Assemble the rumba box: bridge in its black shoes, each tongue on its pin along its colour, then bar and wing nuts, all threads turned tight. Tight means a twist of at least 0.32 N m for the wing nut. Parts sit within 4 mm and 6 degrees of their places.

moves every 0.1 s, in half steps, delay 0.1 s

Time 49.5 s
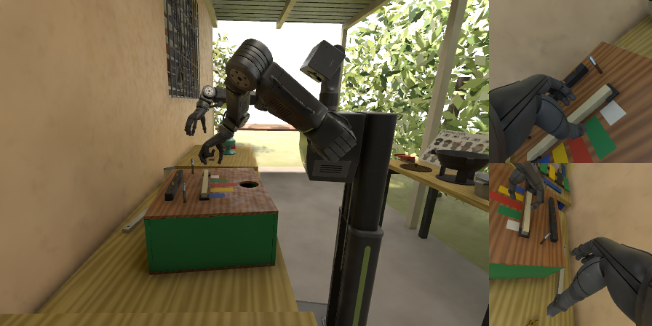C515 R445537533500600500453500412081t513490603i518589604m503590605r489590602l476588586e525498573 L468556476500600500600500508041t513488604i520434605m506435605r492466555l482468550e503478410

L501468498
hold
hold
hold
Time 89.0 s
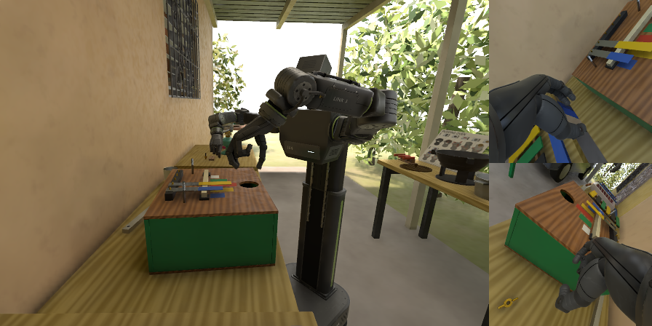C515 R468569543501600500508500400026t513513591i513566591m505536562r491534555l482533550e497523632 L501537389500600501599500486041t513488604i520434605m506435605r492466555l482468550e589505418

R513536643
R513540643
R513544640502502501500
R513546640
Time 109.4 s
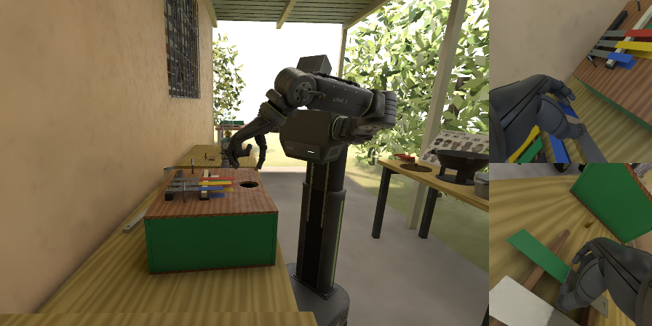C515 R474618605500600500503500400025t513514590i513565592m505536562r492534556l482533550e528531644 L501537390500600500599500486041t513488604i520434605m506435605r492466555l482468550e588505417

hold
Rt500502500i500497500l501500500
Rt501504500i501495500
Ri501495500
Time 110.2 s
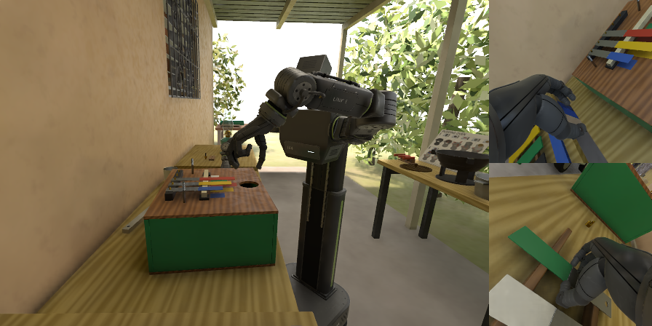C515 R474619605500600500503500400017t514518591i514558592m505536562r492534556l482533550e528532644 L501537389500600500599500486041t513488604i520434605m506435605r492466555l482468550e588505417

Rt500502499i501497498m500500499r500500499l500500499
Rt500505498i501495497m500500497r500500497l500500498
Rt500504499i501496499
Ri500497499m500500497l501500498
R503492499t500502499m500500497r500500498l501500498
R503486499r500500498
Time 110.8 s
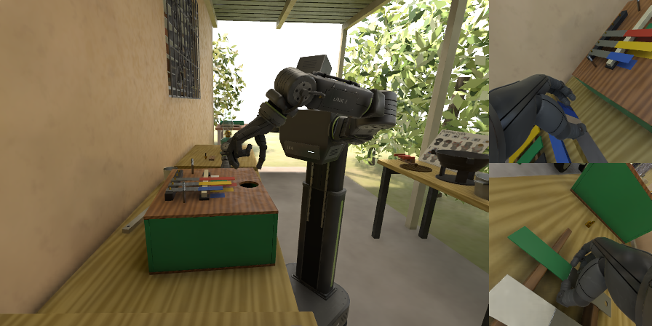C515 R474619605500600500503500400015t514519590i514558591m505536558r492534553l483533548e528532644 L501537389500600500599500486041t513488604i520434605m506435605r492466555l482468550e588505417

R502472501t500501499
R503462502
R502462501r500501499l500501499
R503468499
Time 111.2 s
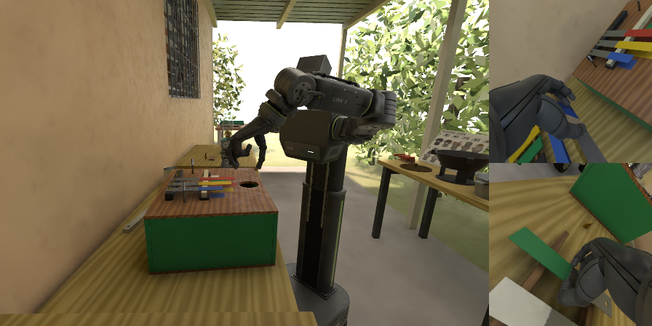C515 R474615605500600500503500400015t514519590i514558591m505536557r492534551l483533547e529530644 L501537390500600500599500486041t513488604i520434605m506435605r492466555l482468550e588505417

R503480499
hold
hold
hold
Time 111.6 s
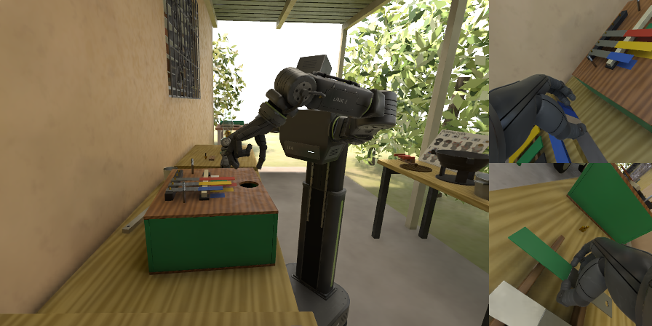C515 R474611605500600500503500400015t514519590i514558591m505536557r492534551l482534546e531528644 L501537389500600500599500486041t513488604i520434605m506435605r492466555l482468550e588505417

R502490489
R499482474498500499500
R494464448
R492450423499498497500
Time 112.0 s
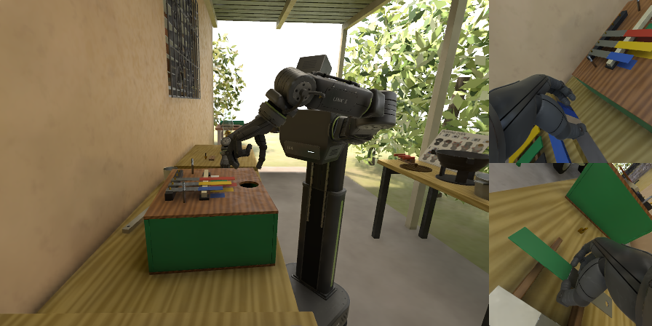C515 R474610603501600500503500400015t514519590i514558591m505536557r492534551l482534546e530528644 L501537390500600500599500486041t513488604i520434605m506435605r492466555l482468550e588505417

R489434401500498496500
R488426386500496496500
R485420380499498495500
R486420378499496495500e436496483
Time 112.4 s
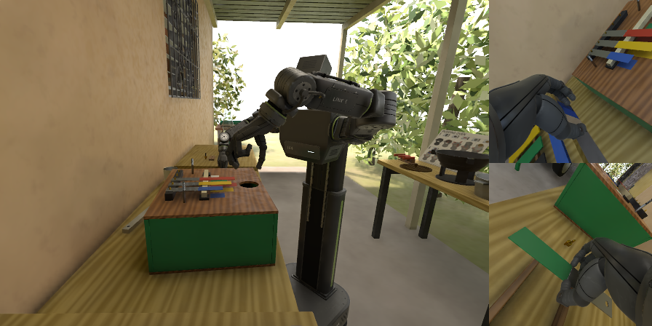C515 R472600587503600500505500400015t514519590i514558591m505536557r492534551l482534546e525524643 L501537389500600500599500486041t513488604i520434605m506435605r492466555l482468550e588505417

R487418376499498495500
R487418376499496495500
R485418375499498495500
R485420375499498495500
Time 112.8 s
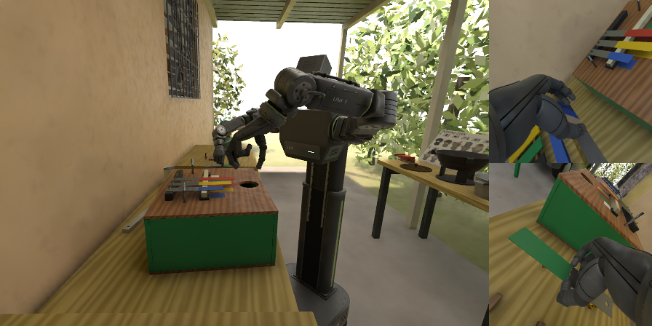C515 R469586567506600501507500400015t514519590i514558591m505536557r492534551l482534546e515523641 L501537390500600500599500486041t513488604i520434605m506435605r492466555l482468550e589505417

R485418375499498495500
R487418376499498495500
R487418376499498495500
R487418376499498495500
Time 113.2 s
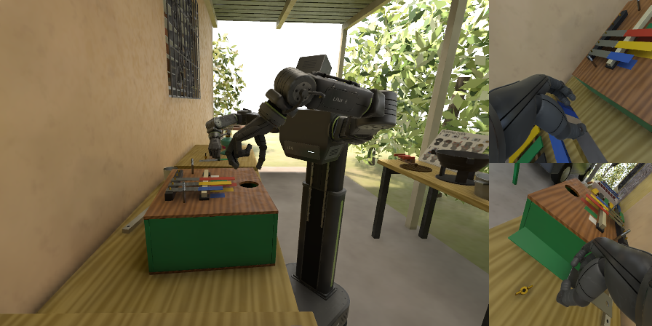C515 R466572544510599501508500400015t514519590i514558591m505536557r492534551l482534546e495525630 L501537389500600500599500486041t513488604i520434605m506435605r492466555l482468550e589505417

R487418376499496495500
R487418376499496495500
R487418376500496496500
R485420375500498496500e417490381
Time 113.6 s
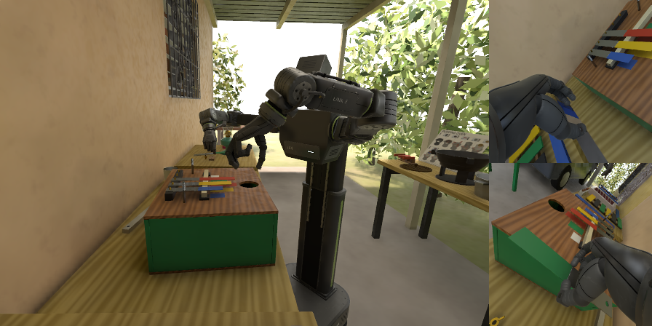C515 R464560527513599501510500401015t514519590i514558591m505536557r492534551l482534546e483526619 L501537389500600500599500486041t513488604i520434605m506435605r492466555l482468550e589505417

R486426374500498496500e426482373
R487436369499498495500
R485456364499498495500
R483476360499498495500
